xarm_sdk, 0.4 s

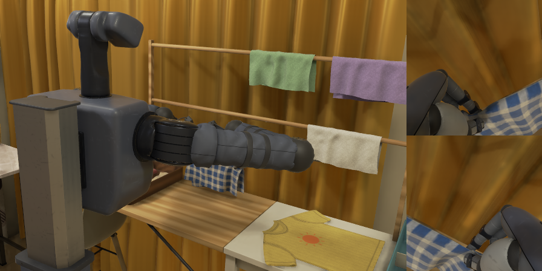R 613 -173 159, 16 19 -97, 98 -11 14, 0, tips 14 38 124, 17 52 126, 7 45 63, -10 43 56, -22 42 51. L 635 22 157, 11 -22 -97, -98 11 -14, 0, tips 13 -38 124, 18 -52 126, 7 -45 63, -10 -43 56, -22 -41 51. Base. Camera -715 -689 680, 86 43 -28, 46 -89 4
right.set_servo_cartesian([613.3, -173.1, 158.5, 171.6, -12.0, 85.4])
right.set_gripper_position(0)
right.move_thumb(13.7, 38.3, 124.1)
right.move_index(16.5, 52.1, 125.5)
right.move_middle(6.6, 44.8, 63.0)
right.move_ring(-9.9, 42.7, 56.1)
right.move_little(-21.6, 41.6, 51.0)
left.set_servo_cartesian([634.7, 22.0, 156.5, -171.9, -11.9, -98.3])
left.set_gripper_position(0)
left.move_thumb(13.2, -38.4, 124.0)
left.move_index(17.9, -52.2, 126.0)
left.move_middle(6.6, -44.8, 62.9)
left.move_ring(-9.7, -42.6, 56.1)
left.move_little(-22.0, -41.3, 51.1)
base.move(0.0, 0.0, 0.0)

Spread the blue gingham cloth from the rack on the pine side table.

right.set_servo_cartesian([613.3, -173.2, 158.6, 171.6, -12.0, 85.4])
right.move_thumb(16.5, 52.1, 119.2)
right.move_index(18.8, 37.9, 119.6)
right.move_ring(-10.0, 42.9, 55.9)
right.move_little(-21.3, 41.3, 51.1)
left.set_servo_cartesian([634.8, 22.1, 156.6, -171.9, -11.9, -98.3])
left.move_thumb(16.5, -51.5, 119.3)
left.move_index(19.7, -36.4, 119.9)
left.move_middle(6.5, -44.8, 62.8)
left.move_ring(-9.9, -42.9, 56.6)
left.move_little(-21.7, -41.3, 51.1)
